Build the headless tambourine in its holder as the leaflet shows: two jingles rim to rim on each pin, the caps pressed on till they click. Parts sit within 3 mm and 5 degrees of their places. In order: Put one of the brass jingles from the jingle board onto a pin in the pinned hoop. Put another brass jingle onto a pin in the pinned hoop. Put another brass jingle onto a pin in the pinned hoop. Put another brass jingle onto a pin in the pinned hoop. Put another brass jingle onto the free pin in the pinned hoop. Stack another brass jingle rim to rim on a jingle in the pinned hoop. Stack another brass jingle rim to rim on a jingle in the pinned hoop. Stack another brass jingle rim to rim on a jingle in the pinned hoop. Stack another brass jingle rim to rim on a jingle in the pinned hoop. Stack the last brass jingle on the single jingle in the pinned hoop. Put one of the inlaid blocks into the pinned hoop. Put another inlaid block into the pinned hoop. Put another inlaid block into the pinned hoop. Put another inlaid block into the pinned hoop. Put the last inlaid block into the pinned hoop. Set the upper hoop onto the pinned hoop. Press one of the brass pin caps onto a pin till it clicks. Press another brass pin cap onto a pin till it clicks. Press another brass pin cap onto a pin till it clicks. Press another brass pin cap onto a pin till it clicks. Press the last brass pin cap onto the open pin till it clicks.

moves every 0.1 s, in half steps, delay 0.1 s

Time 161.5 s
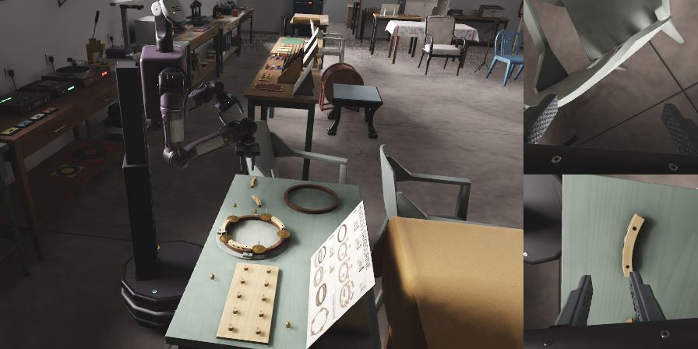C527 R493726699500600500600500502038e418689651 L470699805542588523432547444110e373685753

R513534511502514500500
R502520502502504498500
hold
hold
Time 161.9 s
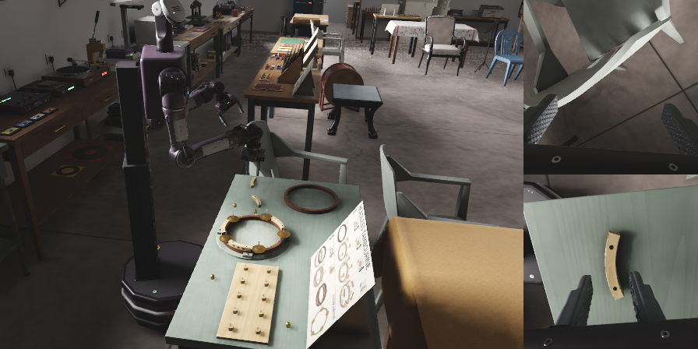C527 R497733702499600500599501486038e422688654 L470699805542588523432547444110e373685752

hold
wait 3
R498498498
hold
hold
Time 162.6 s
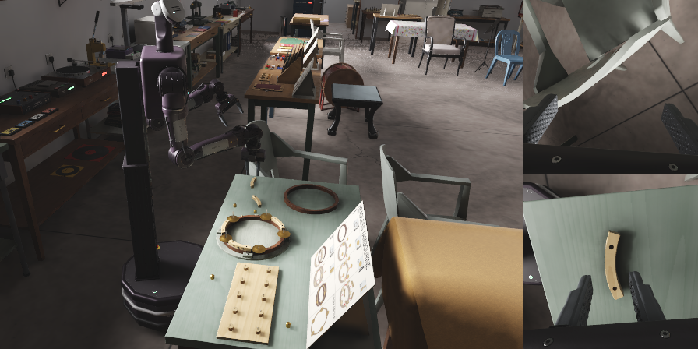C527 R497733702500600500599500486038e422689654 L470699805542588523432547444110e373685753

R498512498
R498526498
R498536498500502500500
R498540498
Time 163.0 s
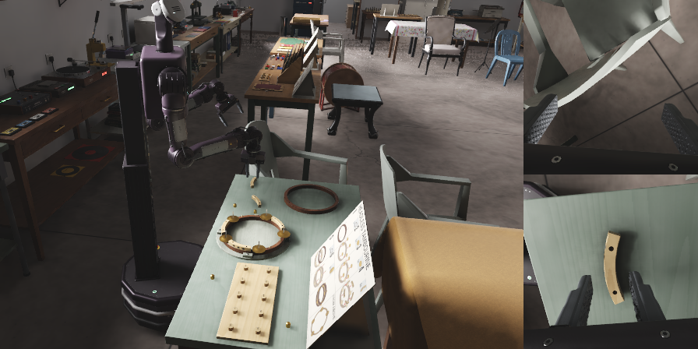C527 R497737702500600500599500486038e421689654 L470699805542588523432547444110e373685752

R498536500
R498526500
R498514500
hold
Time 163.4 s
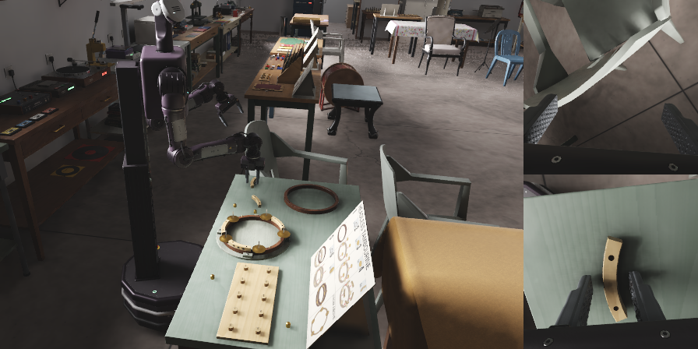C527 R497744702500600500599500485038e420689655 L470699805542588523432547444110e373685753

hold
R498498498500500500462
hold
R500498498
hold
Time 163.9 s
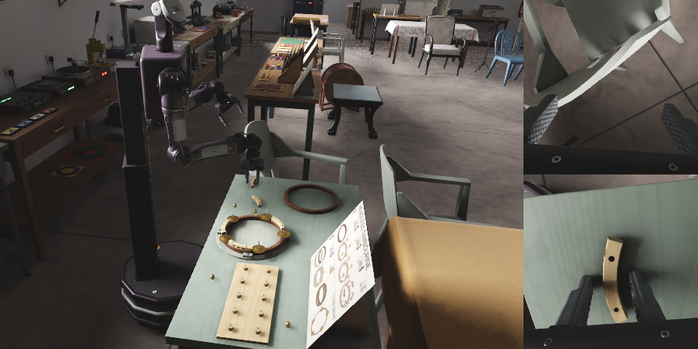C527 R497745702500600500599500485036e420689655 L470699805542588523432547444110e373685753

hold
hold
hold
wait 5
R498480500
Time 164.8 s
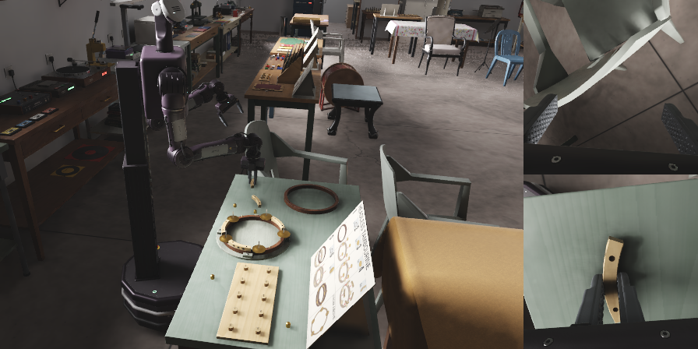C527 R497744702500600500599500485013e420689655 L470699805542588523432547444110e373685752

R498460498
R498440492500502498500
R497426484500506500500
R498426466500516500500
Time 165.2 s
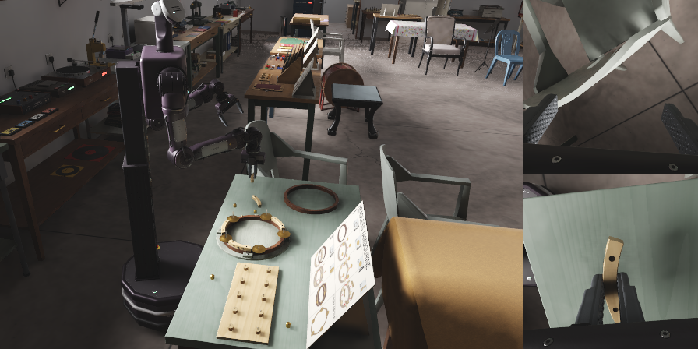C527 R497734701500600500599500484013e421689653 L470699805542588523432547444110e373685752

R497436444500528500500e497500480
R496454424500536502500e485500475
R495472412500542502500e480498471
R495488404500546500500e476498471
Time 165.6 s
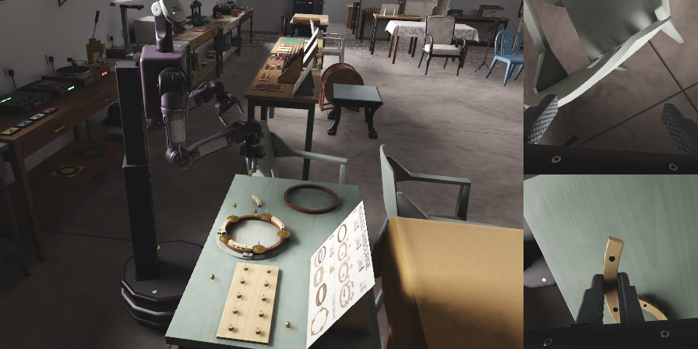C527 R497722687500600501593500462013e420689648 L470699805542588523432547444110e373685752

R495496400498548500500e473496473
R495498400498548500500
R497498400498548500500
R497500400498548500500
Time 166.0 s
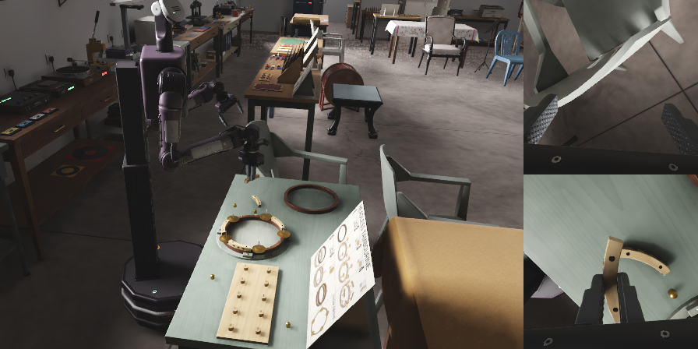C527 R496721665500600501573500431013e413688643 L470699805542588523432547444110e373685752

R495500400500548500500
R495502404500546500500
R495504406498544500500
R495508410498542500500
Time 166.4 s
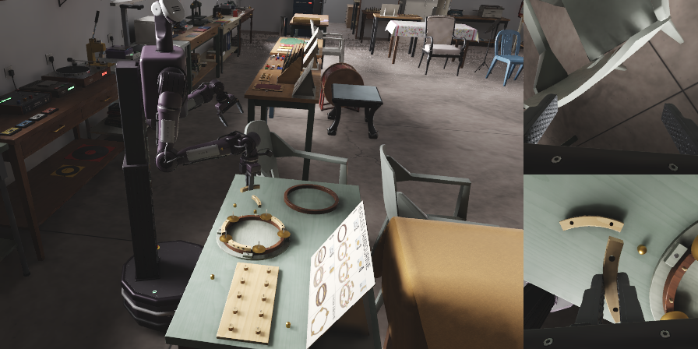C527 R495722643500600501543501410013e409687641 L470699805542588523432547444110e373685752

R496512420500538500500
R497516444500528500500
R498518466498518500500
R497512486
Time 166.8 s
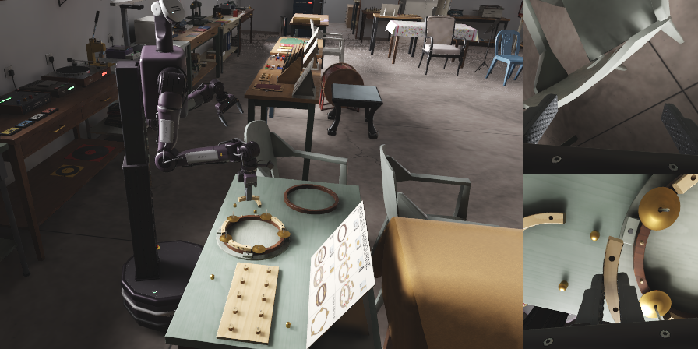C527 R494725628500600501519501402013e410687642 L470699805542588523432547444110e373685753

hold
hold
hold
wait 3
R500498502
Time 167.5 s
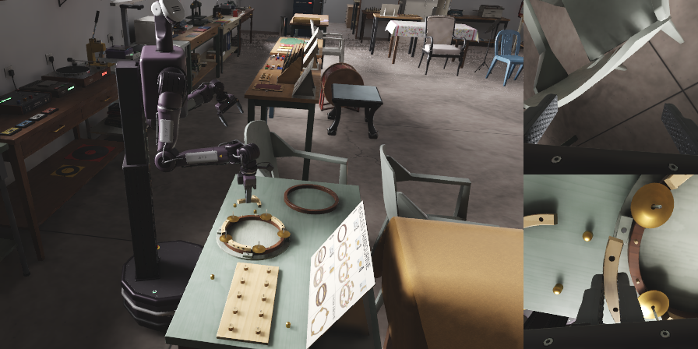C527 R494726627500600500517500401013e409687642 L470699805542588523432547444110e373685753

hold
hold
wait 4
R499510486
R499520472500498500500
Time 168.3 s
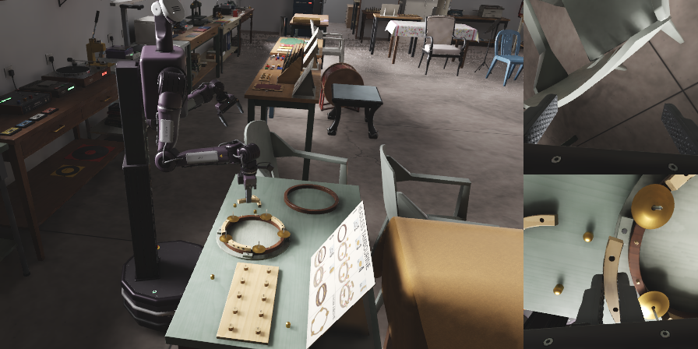C527 R494726627500600500517500402013e410687642 L470699805542588523432547444110e373685753

R502528466
R504530466500498500500
R501528478
R499522490
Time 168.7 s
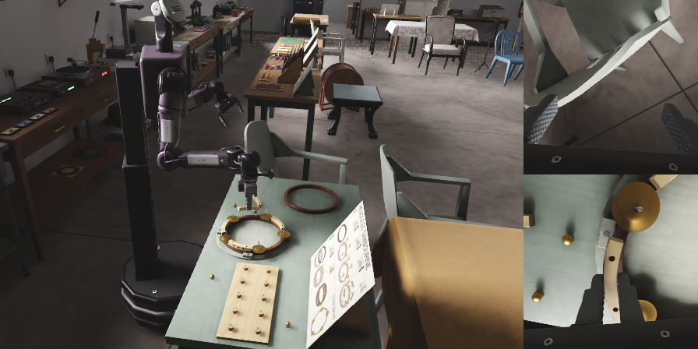C527 R495732620499600501519501402013e412688645 L470699805542588523432547444110e373685753

R498516496
R498512500
R498510500
R498510500
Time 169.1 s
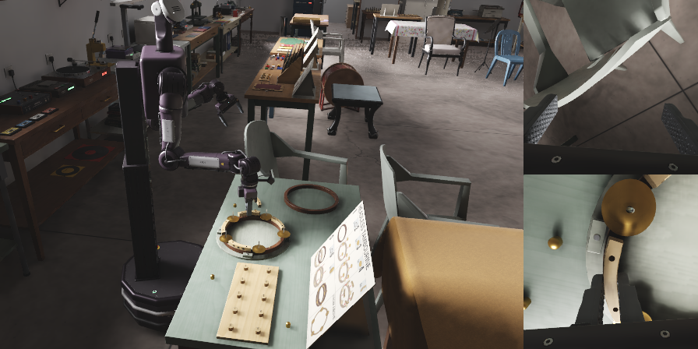C527 R495736618500600501519501402013e413688648 L470699805542588523432547444110e373685753

R498508500
hold
hold
hold
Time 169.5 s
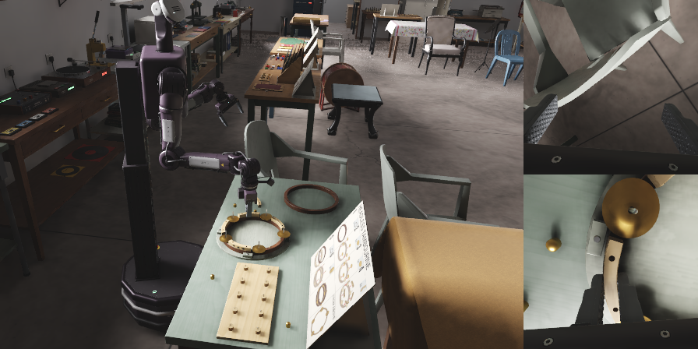C527 R495738619500600500519501402013e413688648 L470699805542588523432547444110e373685753

R498498500500500500515
hold
hold
hold
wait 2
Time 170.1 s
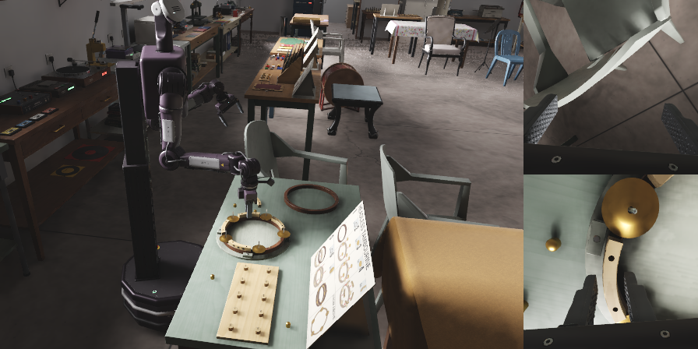C527 R495738618500600501519501402028e413688648 L470699805542588523432547444110e373685753

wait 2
R498480500
R498458502500496500510
R501442514500482500500
R505436528500464500500
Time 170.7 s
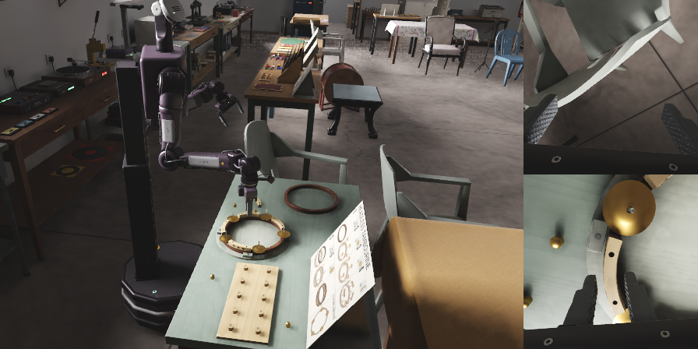C527 R495733619500600500520501402028e413688646 L470699805542588523432547444110e373685753

R508448540500448500500
R509466551500436500500
R511480553500432500500
R511488553500432500500e507504522
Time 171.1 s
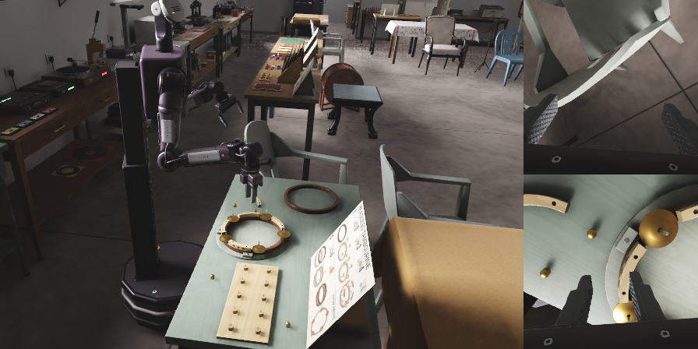C527 R497723627499600500555500416038e412688643 L470699805542588523432547444110e373685753

R511492553502432500500e507504526
R511496555502432500500
R509502553500432498500
R509506553500432498500
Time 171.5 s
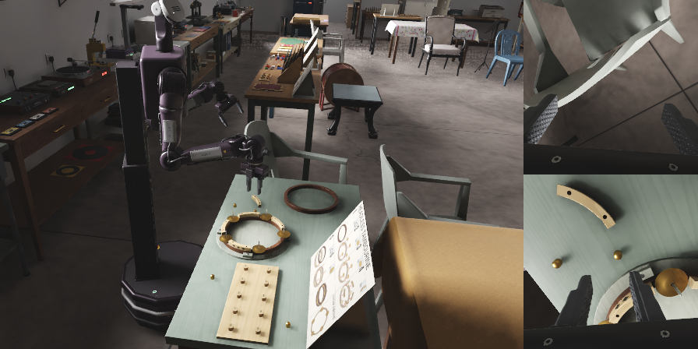C527 R500721639499600500590501456038e414688647 L470699805542588523432547444110e373685753

R509508553500434500500
R511514551502434500500
R511528549502436500500
R510540545500442500500
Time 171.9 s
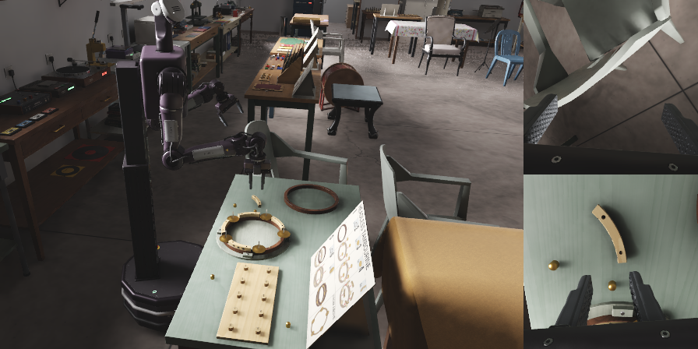C527 R503723650500600500600500507038e415689651 L470699805542588523432547444110e373685753

R505542528500462500500
R499536514500484498500
R498520504
R498506500502500500500
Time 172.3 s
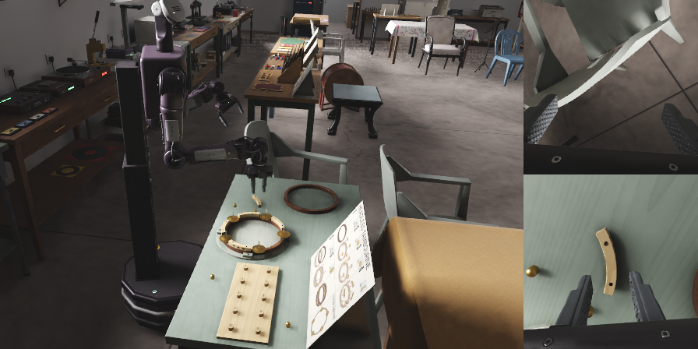C527 R505732657500600499593500536038e415689653 L470699805542588523432547444110e373685752

hold
R498498500500500500500
R498500500
R498512500
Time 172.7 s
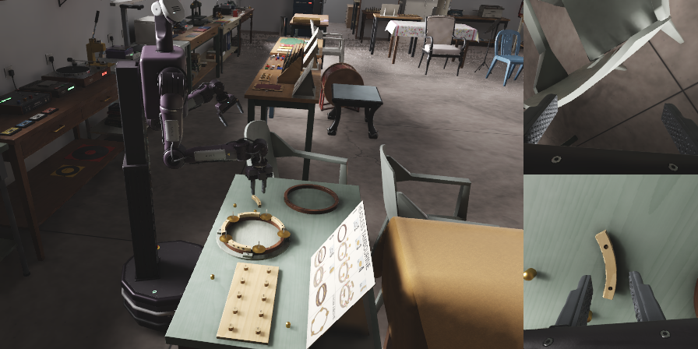C527 R505733657500600500593500537038e415689653 L470699805542588523432547444110e373685752

R498526500
R498536500
R498540500
R498534500
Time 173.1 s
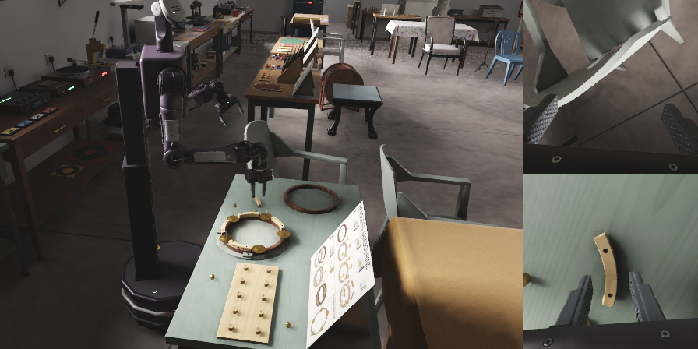C527 R505738657500600500593500537038e414689653 L470699805542588523432547444110e373685753

R498526500
R498514498
hold
hold
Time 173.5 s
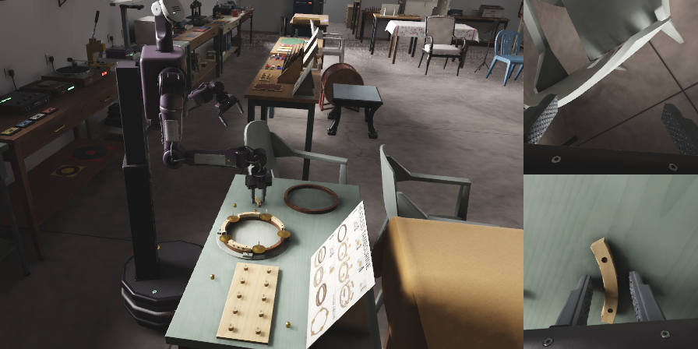C527 R505745657500600500593500536038e414689654 L470699805542588523432547444110e373685753

R498498500500500500462
hold
hold
R500498500
hold
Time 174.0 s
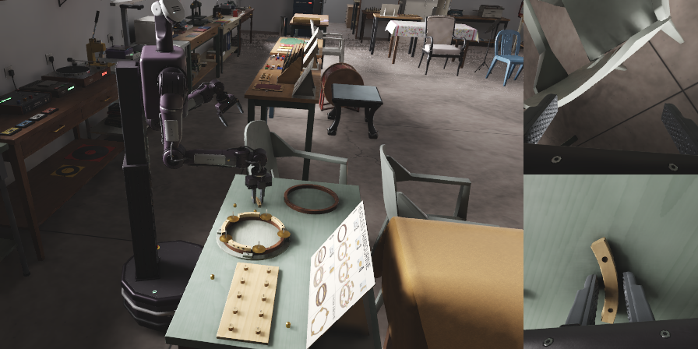C527 R505745657500600500593500536018e414689654 L470699805542588523432547444110e373685753

hold
hold
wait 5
R498478500
R498456500
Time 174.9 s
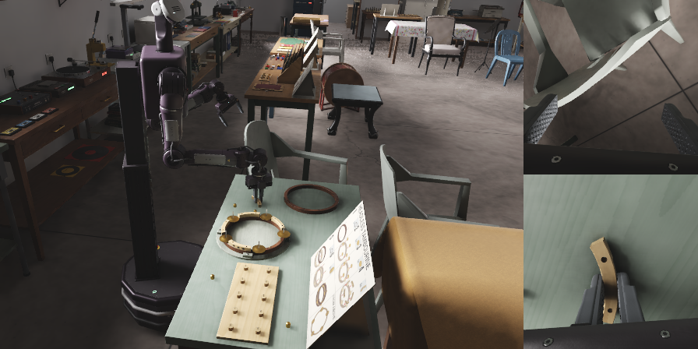C527 R505744657500600500593500536013e414689654 L470699805542588523432547444110e373685753

R498434492500504500500
R501422482500508500500
R504424460500516500500
R507436438500524500500
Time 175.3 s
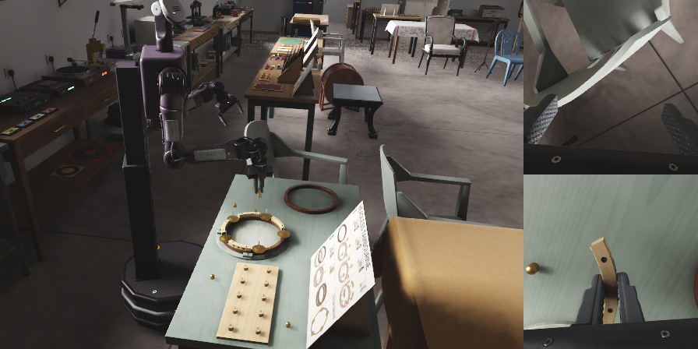C527 R505729654500600500595500532013e415689653 L470699805542588523432547444110e373685753

R512458423500530500500
R513478413500534500500
R513490411500536500500
R511496412498536500500
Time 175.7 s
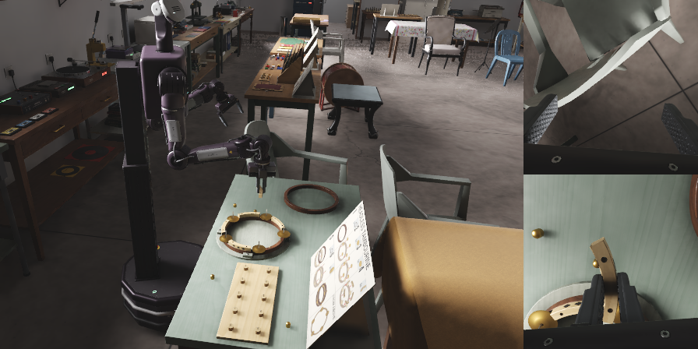C527 R508721636500600501600500509013e420688651 L470699805542588523432547444110e373685752

R511498412498534500500
R511498410500534500500
R511498410500536500500
R513498413498536500500
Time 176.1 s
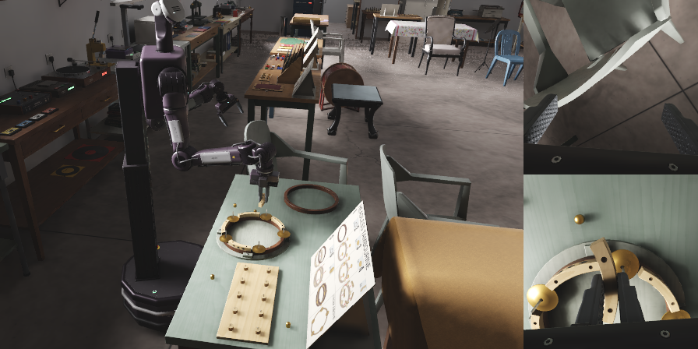C527 R510721617500600501598501481013e427687646 L470699805542588523432547444110e373685752

R513498413498534500500
R511498412498534500500
R511500410498536498500
R511502412500536498500
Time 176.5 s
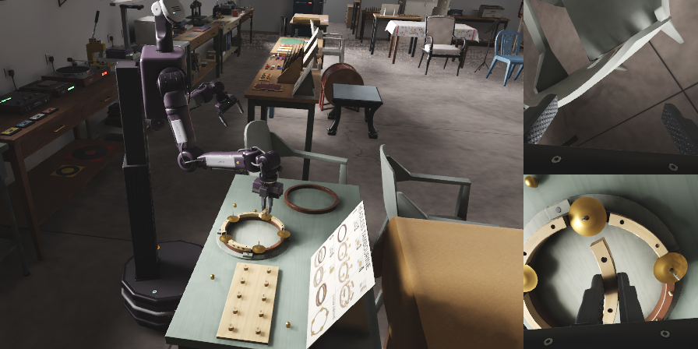C527 R513721597499600500589501455013e435685639 L470699805542588523432547444110e373685752

R511504414500534500500
R510508418498532500500
R507514440498524500500
R502516464498516500500
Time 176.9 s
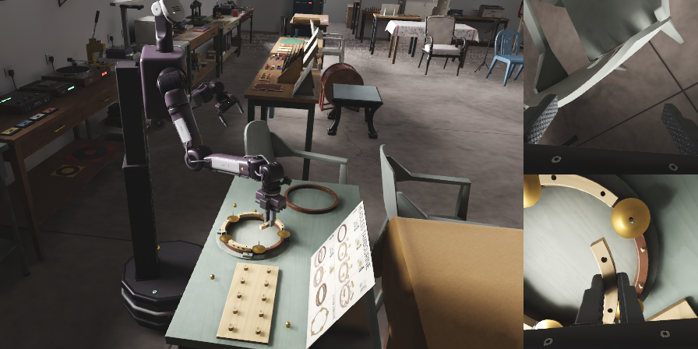C527 R516723578499600501575501434013e444680631 L470699804542588523432547444110e373685752

R499510486
hold
R498498502
hold
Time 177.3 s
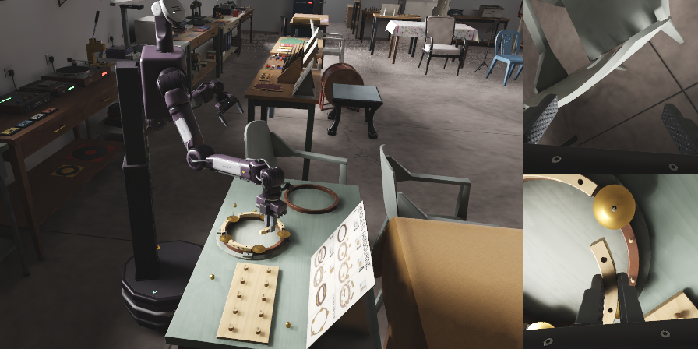C527 R516726575500600500572500431013e446678630 L470699805542588523432547444110e373685752

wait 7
R496496502
hold
R498498502
hold
R500500500
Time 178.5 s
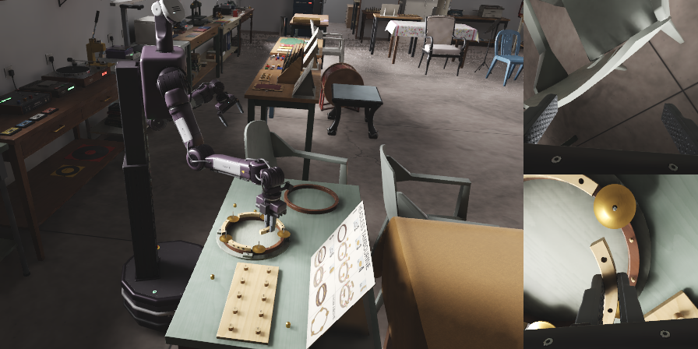C527 R516726575499600500572500431013e446678630 L470699805542588523432547444110e373685752

R508508492
R517518483
R523526479
R523530479
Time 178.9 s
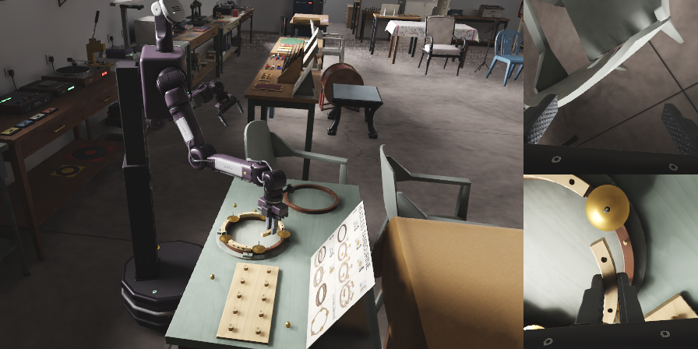C527 R518728573499600500572501431013e448676628 L470699805542588523432547444110e373685752

R515526485
R504522494
R498514500
R498510502
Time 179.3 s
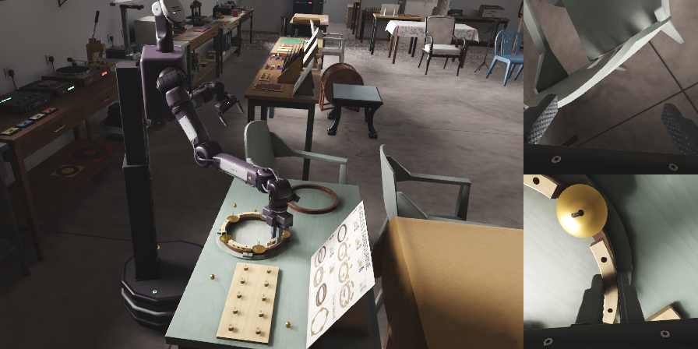C527 R522735569499600500572501431013e453673627 L470699804542588523432547444110e373685752

R498510502
R498510502
R498506502
hold
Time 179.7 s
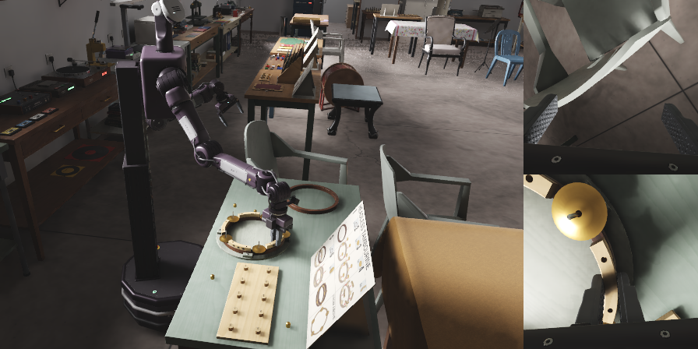C527 R522738569499600500572500431013e454673627 L470699805542588523432547444110e373685752

hold
hold
R498498500500500500515
hold
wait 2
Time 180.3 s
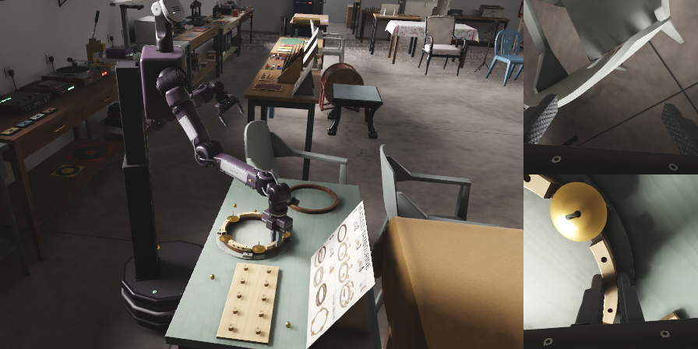C527 R522738569499600500572501431013e454672627 L470699805542588523432547444110e373685752

hold
hold
hold
hold
R496476502500500500510
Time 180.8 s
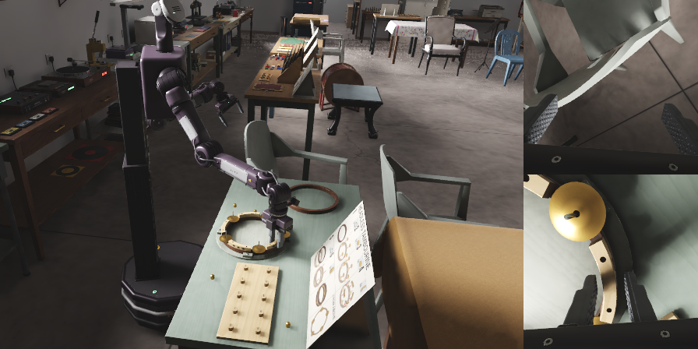C527 R522738569499600500572501431028e454672627 L470699805542588523432547444110e373685752

R498452506
R501434522
R504430544500496500500
R506446570500494500500
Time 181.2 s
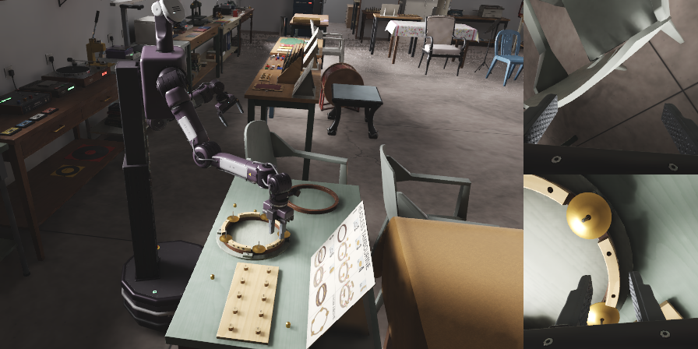C527 R523727572500600500572500431038e452674627 L470699804542588523432547444110e373685752

R511468593500492500500
R512484605500492500500
R512494609502492500500
R514498611502490500500e486518539
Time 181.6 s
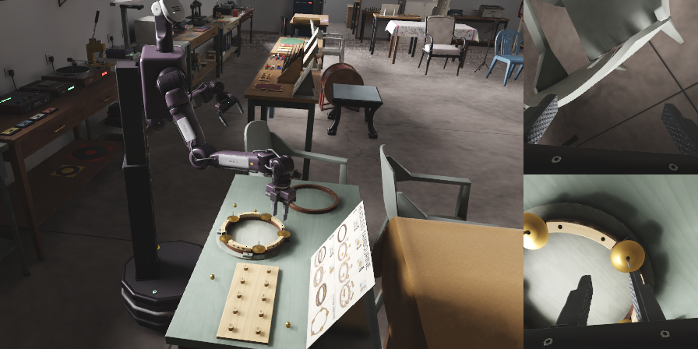C527 R526721593500600500576500436038e448678633 L470699805542588523432547444110e373685752

R514500609500492500500
R512498609500492500500
R512498609502490500500
R514500609502490500500
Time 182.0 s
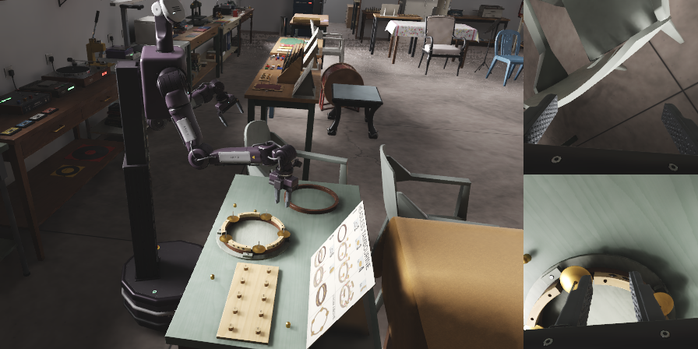C527 R529721617500600500581500441038e445682640 L470699805542588523432547444110e373685752

R514498609500492500500
R514498609500492500500
R514498611500492498500
R514498609500492498500
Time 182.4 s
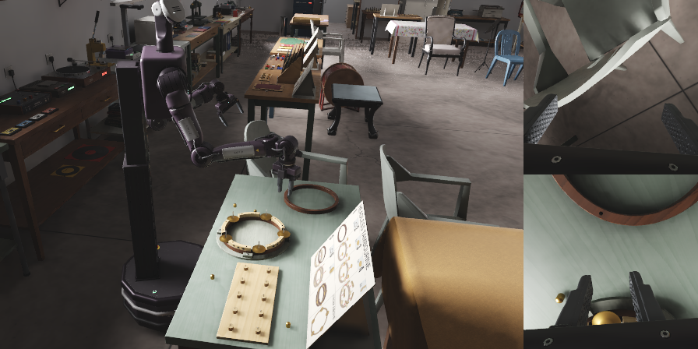C527 R533721641500600500584500446038e445682646 L470699805542588523432547444110e372685752

R512500605502492500500
R512508605502490500500
R513514601500490500500
R511526591500494500500
